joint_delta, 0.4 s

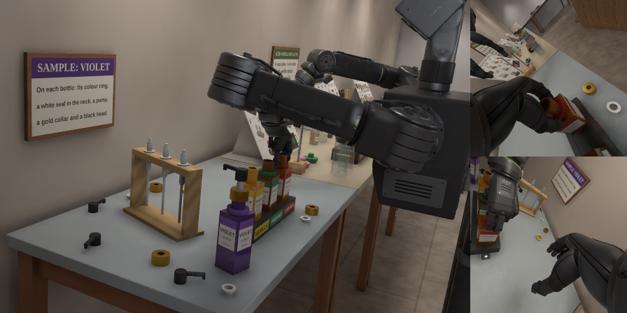R joints 130 75 -116 118 105 -60 1, 461 -258 1032, 0 0 -100, 75 66 0, 63, tips 12 2 105, 17 77 105, 3 77 106, -10 78 102, -23 75 92. L joints 104 20 -103 108 103 -41 -5, 400 -95 940, 0 0 -100, -1 100 0, 37, tips 13 -13 105, 20 -63 105, 5 -62 105, -9 -36 47, -18 -35 43. Torso joints 645. Base. Camera -18 1077 1249, 41 -88 -24, -89 -44 9

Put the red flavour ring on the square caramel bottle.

R500500500500500500500499i500500500m500500500r500499500l499503499 L499500499500499500500507t500504500i500496500m500496500r500501500l500500500 B500500500
